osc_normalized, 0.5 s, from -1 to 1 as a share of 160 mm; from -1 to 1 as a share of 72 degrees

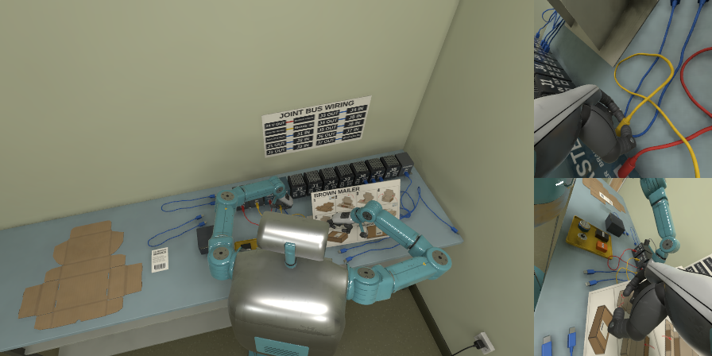R 386 -167 182, 2 0 -100, 24 97 0, 14, tips 17 27 107, 17 68 108, 6 43 74. L 559 130 31, 4 43 -90, -27 87 40, 2, tips 18 -34 106, 19 -57 108, 7 -45 63. Base. Camera -403 -62 1492, 61 16 -78, 19 -98 -5

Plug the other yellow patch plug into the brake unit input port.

[0.000, 0.000, 0.000, 0.000, 0.000, 0.000, 0.71, 0.000, 0.000, 0.000, 0.000, 0.000, 0.000, 0.000, 0.000, 0.000, 0.022, 0.015, -0.007, 0.000, 0.005, -0.006, 0.99, 0.000, 0.000, 0.000, 0.000, 0.000, 0.000, 0.000, 0.000, 0.000, 0.000, 0.000, 0.000]
